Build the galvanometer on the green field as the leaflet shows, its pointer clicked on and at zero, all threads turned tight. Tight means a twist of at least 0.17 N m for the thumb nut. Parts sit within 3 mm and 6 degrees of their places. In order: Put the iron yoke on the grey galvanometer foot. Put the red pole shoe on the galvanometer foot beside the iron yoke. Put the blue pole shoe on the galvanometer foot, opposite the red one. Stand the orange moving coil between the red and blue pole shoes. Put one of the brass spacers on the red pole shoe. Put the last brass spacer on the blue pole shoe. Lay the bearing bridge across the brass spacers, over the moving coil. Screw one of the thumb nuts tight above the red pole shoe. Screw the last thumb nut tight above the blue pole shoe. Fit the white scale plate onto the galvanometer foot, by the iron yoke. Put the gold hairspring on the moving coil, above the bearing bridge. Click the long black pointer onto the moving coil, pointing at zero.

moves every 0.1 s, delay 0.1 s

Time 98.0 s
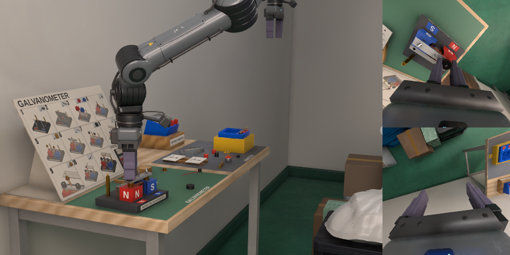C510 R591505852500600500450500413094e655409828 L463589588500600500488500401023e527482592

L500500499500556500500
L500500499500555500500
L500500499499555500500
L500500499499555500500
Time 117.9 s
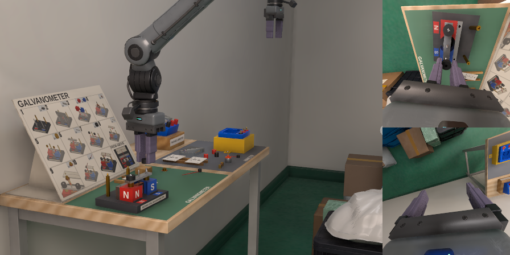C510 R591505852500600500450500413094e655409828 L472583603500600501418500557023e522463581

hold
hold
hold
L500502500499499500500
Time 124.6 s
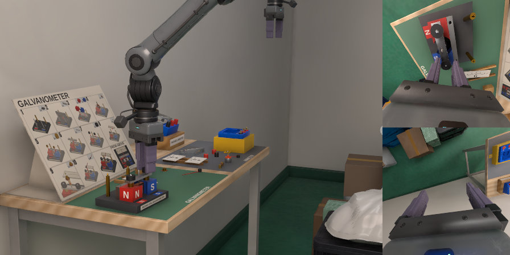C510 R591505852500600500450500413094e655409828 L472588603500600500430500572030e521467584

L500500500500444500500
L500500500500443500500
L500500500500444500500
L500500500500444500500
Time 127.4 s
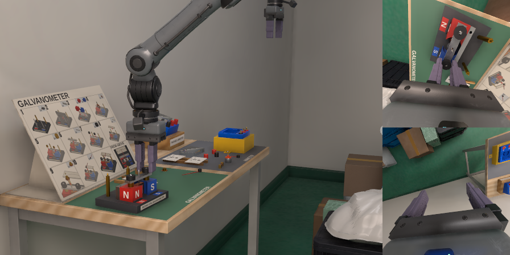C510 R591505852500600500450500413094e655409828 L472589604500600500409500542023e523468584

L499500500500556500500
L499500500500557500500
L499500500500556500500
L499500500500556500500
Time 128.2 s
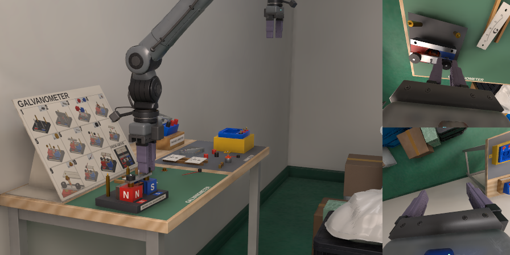C510 R591505852500600500450500413094e655409828 L472589603500600500554500584023e518463585

L499500500500556500500
L499500500500543500500
L499500500500521500500
hold
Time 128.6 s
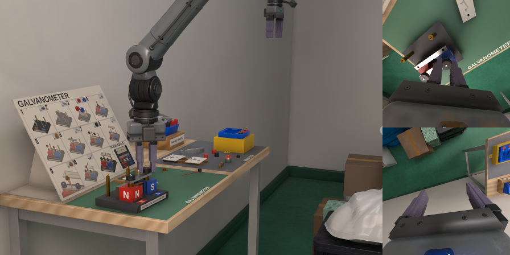C510 R591505852500600500450500413094e655409828 L472589603500600500598500522023e516461586

hold
L499500500500499500510
L499500500500500500507
hold
hold
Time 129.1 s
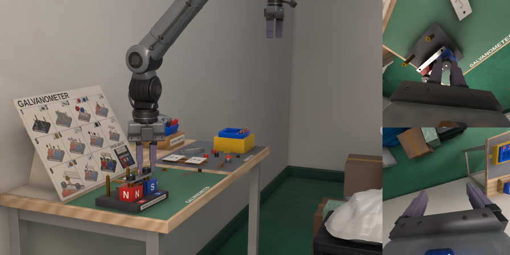C510 R591505852500600500450500413094e655409828 L472589603500600500599500516023e516461586

L500500501500499500500
L501500501
L501500500500496500500
L500500499500476500500
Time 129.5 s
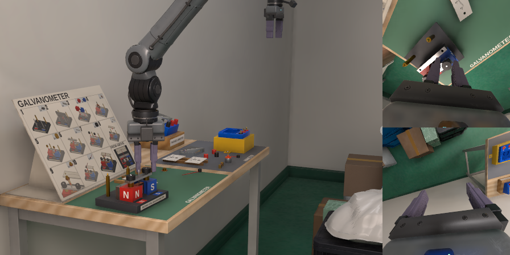C510 R591505852500600500450500413094e655409828 L472589604500600500599500517030e516461586

L500500500500455500500
L501500500500446500500
L500500500500444500500
L500500500500444500500
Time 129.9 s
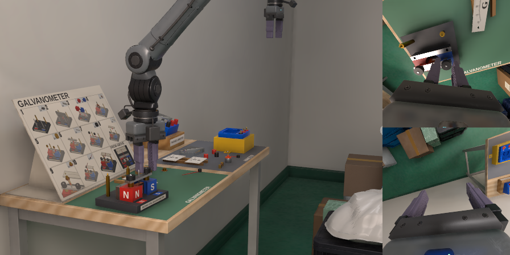C510 R591505852500600500450500413094e655409828 L472589604500600500574500567030e517462585

L500500500500444500500
L500500500500443500500
L500500500500443500500
L500501500500444500500
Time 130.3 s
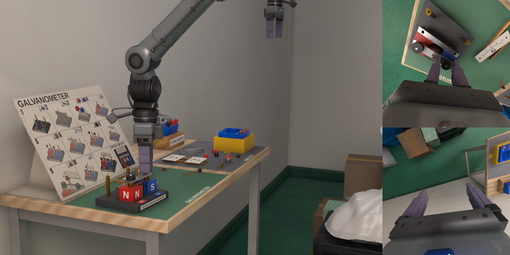C510 R591505852500600500450500413094e655409828 L472588603500600500498500600030e519465585

L500501500500444500500
L500500500500444500500
L500500500500444500500
L500500500500444500500
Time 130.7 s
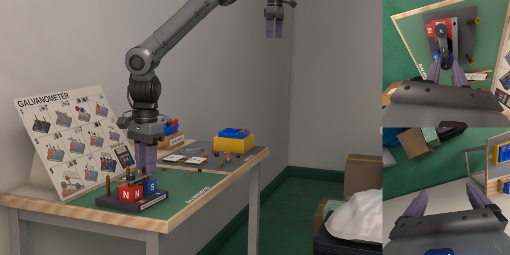C510 R591505852500600500450500413094e655409828 L472589603500600500423500564030e522468584

L500500500500444500500
L500500500499444500500e505505500
L501500500500444500500
L500500500500444500500
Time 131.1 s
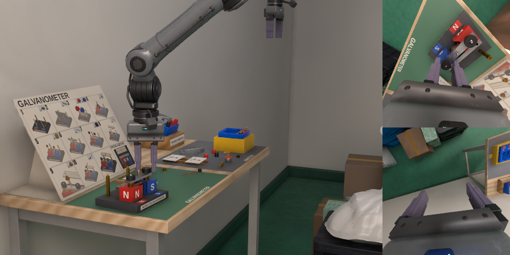C510 R591505852500600500450500413094e655409828 L472589603500600500401500483030e525471584

L501500499500444500500
L500500501500444500500
L500500501500444500500
L499500501500443500500
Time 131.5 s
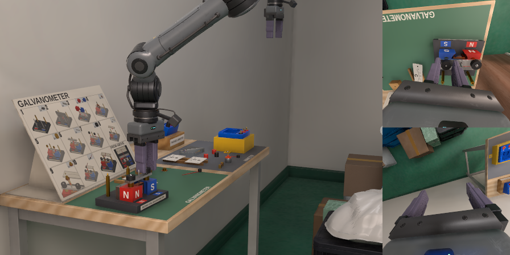C510 R591505852500600500450500413094e655409828 L472589603500600500448500415030e528475584

L500500500500447500470
L500500500500468500500
L501501499500489500500
L499500499
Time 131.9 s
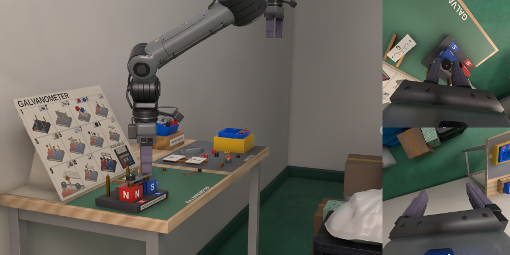C510 R591505852500600500450500413094e655409828 L472589604500600500516500401030e532479586

hold
hold
L500500500500504500500
L499500500500524500500
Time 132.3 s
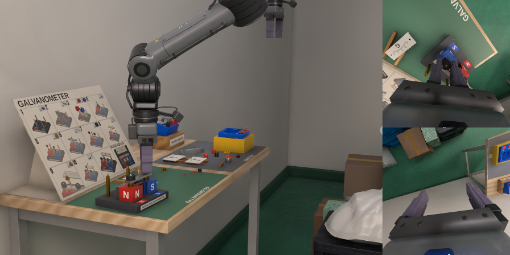C510 R591505852500600500450500413094e655409828 L472589603500600500518500402023e532479586

L499500500500546500500
L499500500500555500500
L500500500500556500500
L500500500500556500500
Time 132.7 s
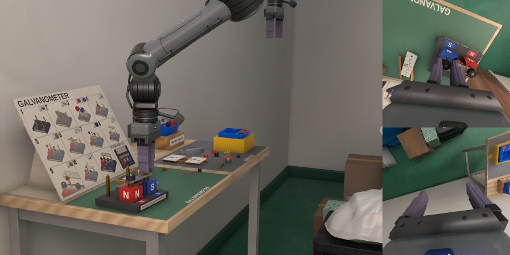C510 R591505852500600500450500413094e655409828 L472589603500600500461500408023e529476585

L499500500500556500500
L499500500500556500500
L499500500500556500500
L500500500500557500500
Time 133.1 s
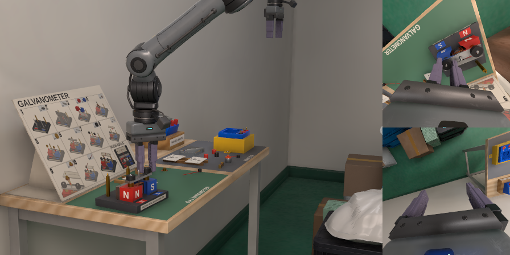C510 R591505852500600500450500413094e655409828 L472589603500600500405500468023e525471584

L500500500500556500500
L500500500500556500500
L499500500500556500500
L499500500500557500500
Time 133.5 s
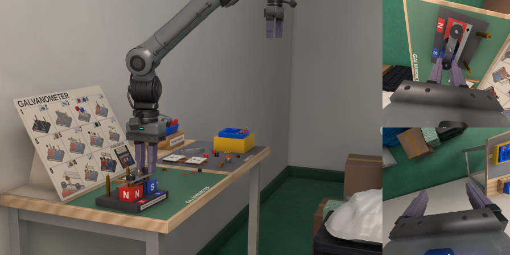C510 R591505852500600500450500413094e655409828 L472589603500600500414500551023e522468584

L500500500500556500500
L500500500499556500500
L500500500499556500500
L500500500499556500500
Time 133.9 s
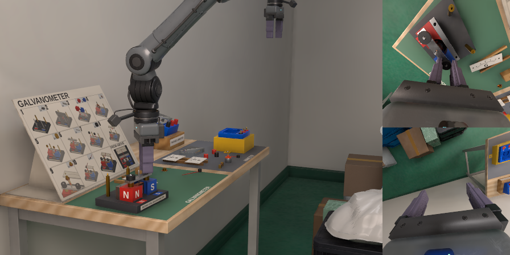C510 R591505852500600500450500413094e655409828 L472589603500600500482500598023e520465584

L500500500499557500500
L500500500499557500500
L499500500499556500500
L499500500499556500500
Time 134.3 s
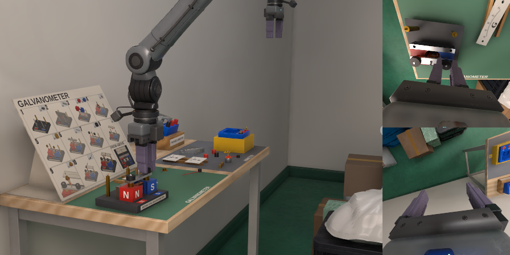C510 R591505852500600500450500413094e655409828 L472589603500600501554499584023e517463585

L499500500500552500500
L500500500500533501500
hold
hold
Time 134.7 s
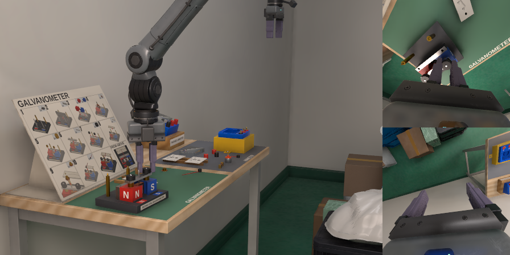C510 R591505852500600500450500413094e655409828 L472589603500600500598500519023e516461586

L499500500500500500500
hold
hold
L500500500500500500510
L500500500500500500507
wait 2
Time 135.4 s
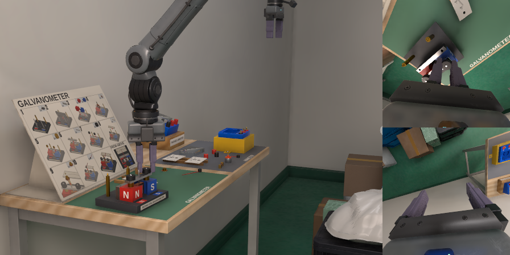C510 R591505852500600500450500413094e655409828 L472589603500600500599500517023e516461586

hold
hold
L500500500500496500500
L500500500500476500500
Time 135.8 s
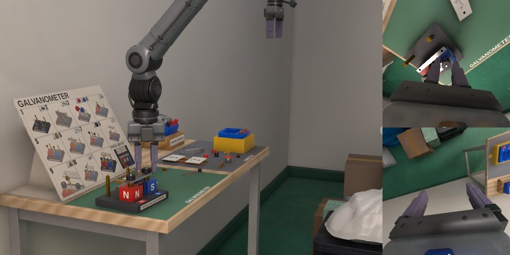C510 R591505852500600500450500413094e655409828 L472589603500600500598500518030e516461586

L500500500500455500500
L500500500500446500500
L500500500500444500500
L500500499500444500500
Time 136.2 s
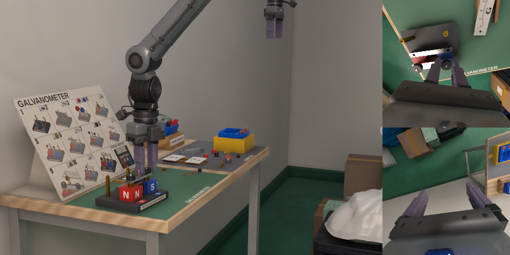C510 R591505852500600500450500413094e655409828 L472589604500600500567500575030e517463585

L500500499500444500500
L500500500500444500500
L500500501500443500500
L500500501500443500500
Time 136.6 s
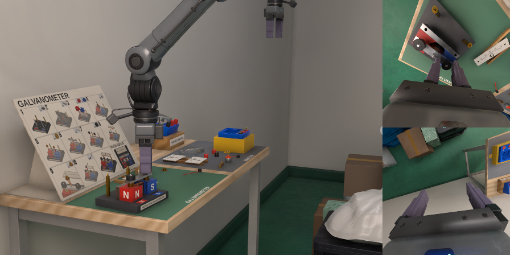C510 R591505852500600500450500413094e655409828 L472589603500600500487500599030e519465585

L500500500500444500500
L500500499499444500500
L500500500500444500500
L500501501500444500500
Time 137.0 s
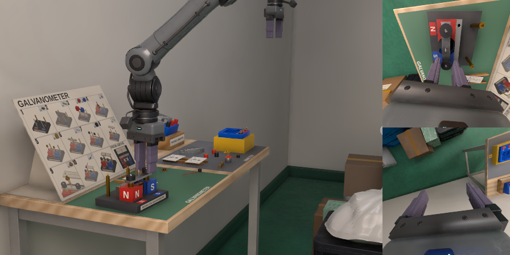C510 R591505852500600500450500413094e655409828 L472589603500600500416500555030e522468584

L500501500500444500500
L500500500500444500500
L500500500500444500500
L500500500500444500500
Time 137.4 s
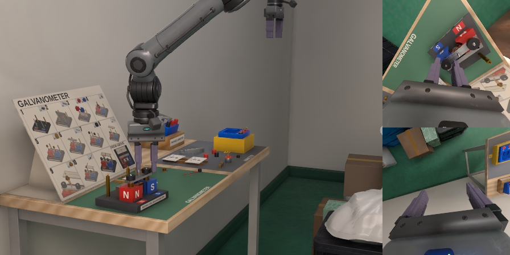C510 R591505852500600500450500413094e655409828 L472589603500600500404500473030e525471584

L500500500500444500500e506507501
L500500500500444500500
L500500500500444500500
L501500500500444500500
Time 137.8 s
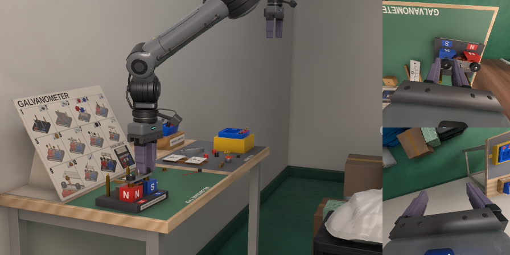C510 R591505852500600500450500413094e655409828 L472589603500600500457500410030e528475585

L500500500500448500470
L499500500500468500500
L501500500500488500500
hold
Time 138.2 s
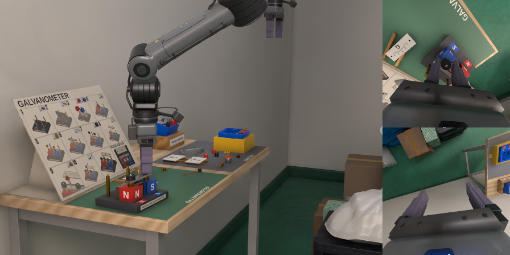C510 R591505852500600500450500413094e655409828 L472589603500600500517500401024e532479586

L500500500
hold
L500500500500505500500
L500500500500524500500
L500500500500545500500
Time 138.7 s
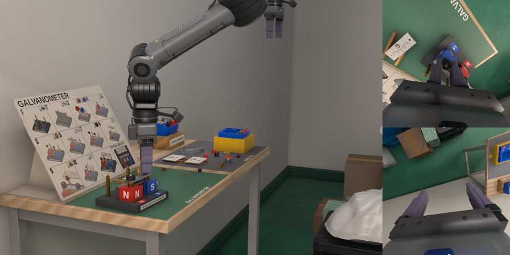C510 R591505852500600500450500413094e655409828 L472589603500600500515500401023e532479586

L500500500500555500500
L500500500500556500500
L500500500500556500500
L500500500500556500500
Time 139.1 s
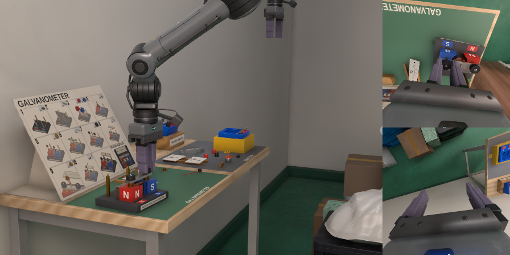C510 R591505852500600500450500413094e655409828 L472589603500600500443500418023e528475584

L500500500500556500500
L500500500500556500500
L500500500500557500500
L500500500500557499500
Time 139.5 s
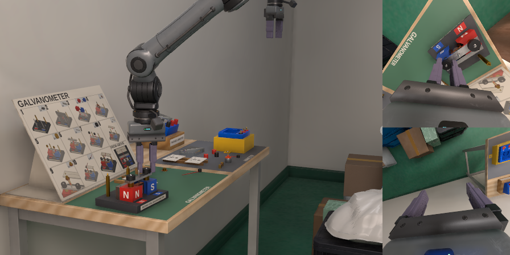C510 R591505852500600500450500413094e655409828 L472589603500600500402500479023e525470584

L500500500500556499500
L500500500499556500500
L499500500499556500500
L499500500500556500500
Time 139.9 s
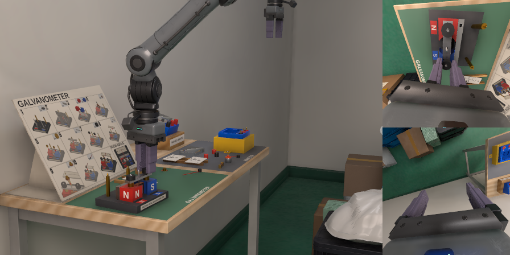C510 R591505852500600500450500413094e655409828 L472589603500600500427500568023e522467584

L499500500500556500500
L499500500499556500500
L499500500499557500500
L499500500499557500500
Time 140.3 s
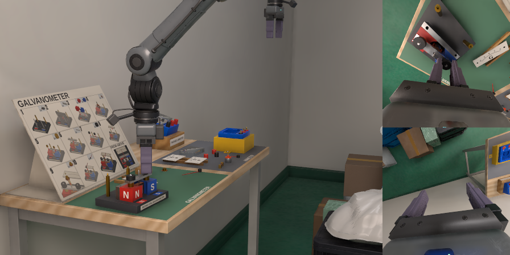C510 R591505852500600500450500413094e655409828 L472589603500600501503499600023e519464585

L499500500499556500500
L499500500499556500500
L499500500499556500500
L499500500500553500500
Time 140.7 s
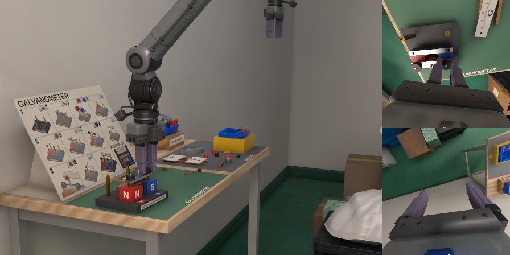C510 R591505852500600500450500413094e655409828 L472589603500600500578500563023e517462586

L499500500500533500500
hold
L499500500500501500500
hold
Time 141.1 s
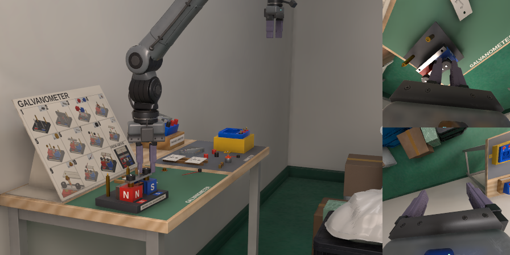C510 R591505852500600500450500413094e655409828 L472589603500600500599500517023e515461586

L499500500500500500510
L499500500500500500507
hold
hold
L501500500500495500500
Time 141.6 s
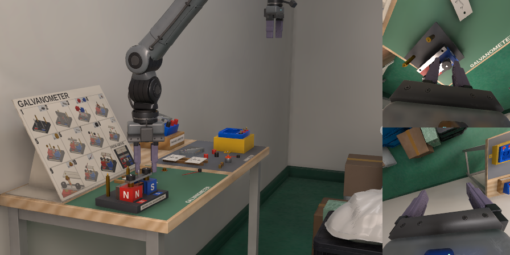C510 R591505852500600500450500413094e655409828 L471589603500600500599500517030e515461586

L501500500500476500500
L501500500500455500500
L500500500500445500500
L500500500500444500500
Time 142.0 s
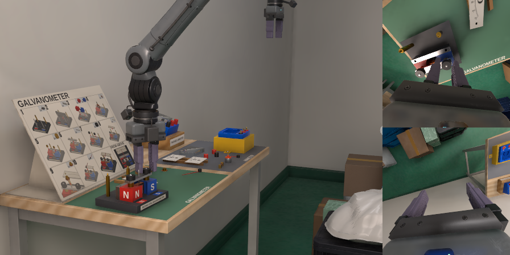C510 R591505852500600500450500413094e655409828 L472589604500600500581500559030e516462586

L500500500500444500500
L501500500500444500500
L500500500500444500500
L500500500500444500500
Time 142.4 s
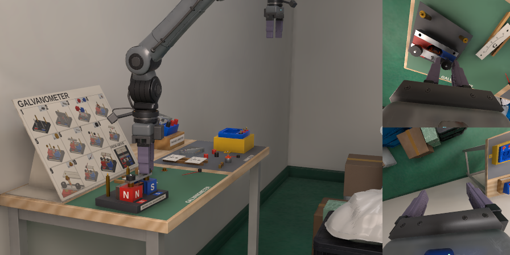C510 R591505852500600500450500413094e655409828 L472589603500600500508500600030e519464585

L500500500500444500500
L500501500500444500500
L500500500500444500500
L500500500500443500500
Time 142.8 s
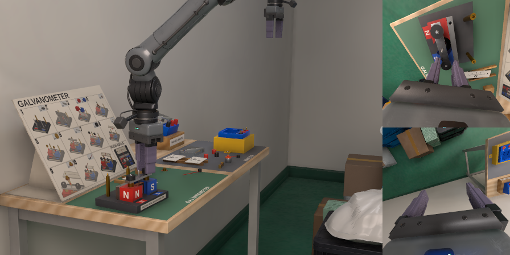C510 R591505852500600500450500413094e655409828 L472589603500600500430500572030e521467584

L500500500500444500500
L500500500500444500500
L500500500500444500500
L500500500500444500500
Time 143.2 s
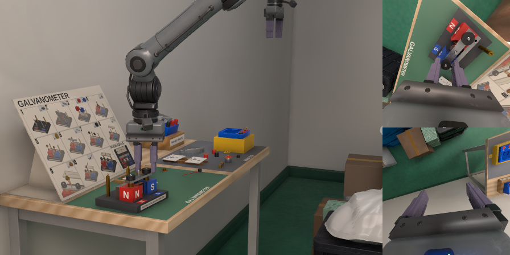C510 R591505852500600500450500413094e655409828 L472589603500600500400500494030e524470584

L500500500500444500500e505507501
L500500500500444500500
L500501500500444500500
L501501500500443500500
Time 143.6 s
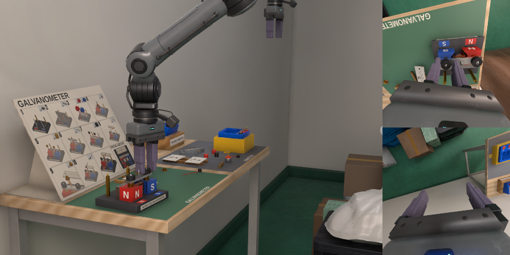C510 R591505852500600500450500413094e655408828 L472589603500600500439500421030e527474584

L501500501500443500500
L500500500500448500470
L500500500500468500500
L500500500500489500500
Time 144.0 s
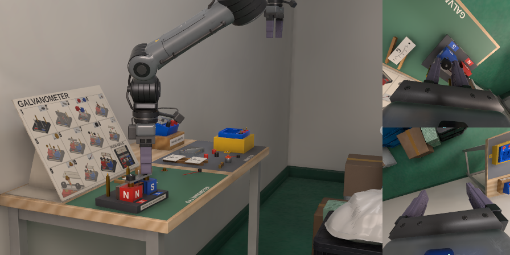C510 R591505852500600500450500413094e655408828 L472589603500600500513500401030e531479586

hold
hold
hold
L500500500500504500500
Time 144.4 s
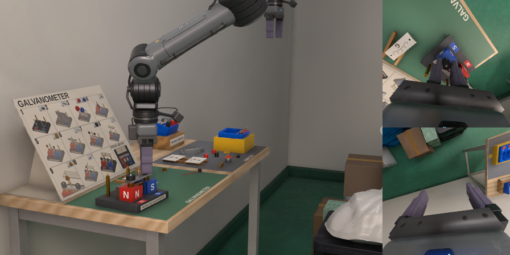C510 R591505852500600500450500413094e655408828 L472589603500600500517500401023e532479586

L500500500500524500500
L500500500500545500500
L500500500500554500500
L500500500500556500500
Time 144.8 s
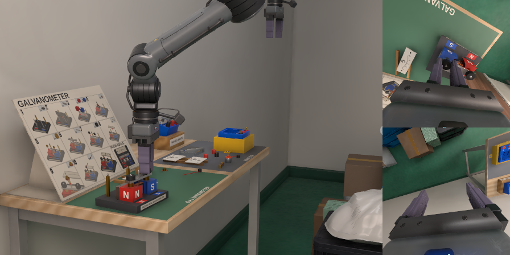C510 R591505852500600500450500413094e655408828 L472589603500600500472500404023e530477585

L500500500500556500500
L500500500500556500500
L500500500500557500500
L500500500500556500500
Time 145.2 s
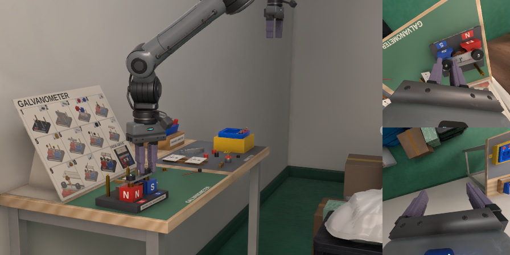C510 R591505852500600500450500413094e655408828 L472589603500600500409500458023e526472584

L500500500500556500500
L500500500500557500500
L500500500499556500500
L499500500499556500500
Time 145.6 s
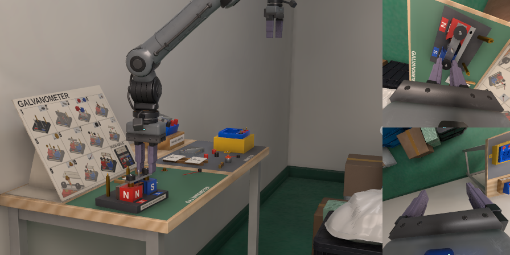C510 R591505852500600500450500413094e655408828 L472589603500600500405500532023e523469584

L499500500500556500500
L500500500500556500500
L500500500499557500500
L500500500499557500500
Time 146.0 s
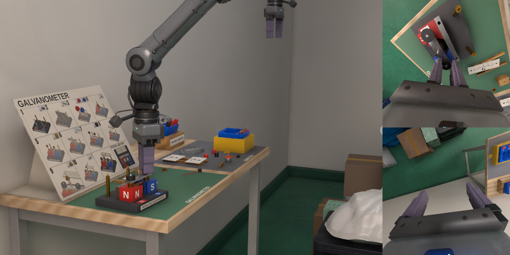C510 R591505852500600500450500413094e655408828 L472589603500600500472500596023e520466585

L499500500500556500500
L499500500500556500500
L499500500499556500500
L499500500499556500500
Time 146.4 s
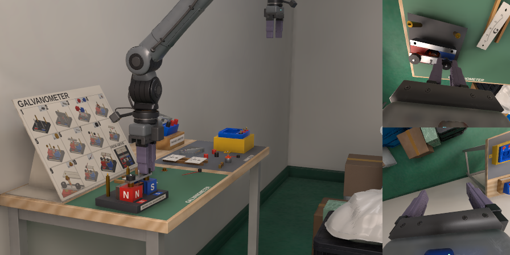C510 R591505852500600500450500413094e655408828 L472589603500600500554500584023e518463585

L500500500500556500500
L499500500500552500500
L499500500500533500500
hold
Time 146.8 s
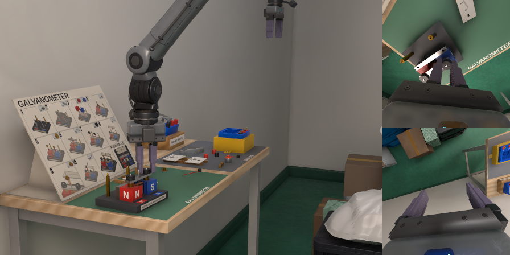C510 R591505852500600500450500413094e655408828 L472589603500600500596500527023e516461586

L499500500500502500500
hold
hold
L499500500500499500510
L499500500500499500507
